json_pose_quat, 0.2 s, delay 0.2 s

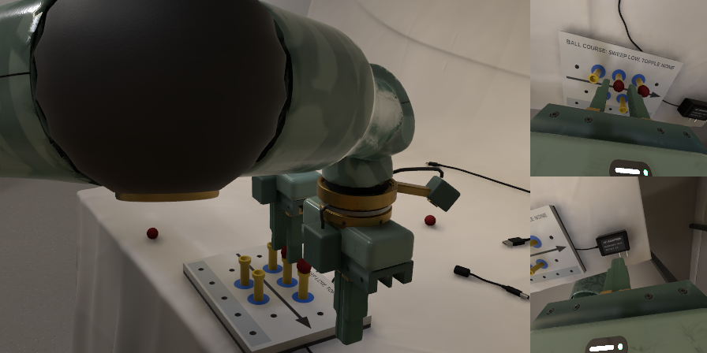R 510 -275 845, 1 0 -100, 13 -99 0, 0. L 536 -37 815, 1 1 -100, 14 -99 -1, 32. Base. Camera 281 -691 1168, 31 89 -34, 95 -32 0
{"right": {"position": [0.510, -0.275, 0.845], "rotation": [0.002, 0.998, 0.067, 0.003], "gripper": 0.000}, "left": {"position": [0.536, -0.037, 0.815], "rotation": [0.006, -0.997, -0.070, -0.007], "gripper": 0.032}, "base": [0.000, 0.000, 0.000]}

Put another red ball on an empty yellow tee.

{"right": {"position": [0.509, -0.275, 0.846]}, "left": {"position": [0.547, -0.011, 0.844], "rotation": [0.006, -0.997, -0.070, -0.009]}}
